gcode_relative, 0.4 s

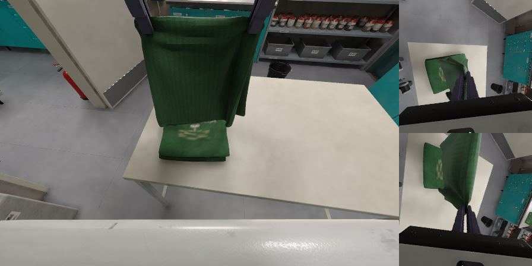R 505 -116 1229, 47 0 -88, 88 -1 47, 7. L 506 112 1229, 47 0 -88, 88 0 47, 7. Base. Head 0 55. Camera 142 0 1344, 57 0 -82, 0 -100 0

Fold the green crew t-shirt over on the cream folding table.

T1 G91 G1 X25.6 Y1.7 Z-0.6 A0.0 B-1.1 C0.1 S7.1
T2 G91 G1 X25.5 Y1.4 Z0.0 A0.2 B-1.1 C-0.2 S6.4
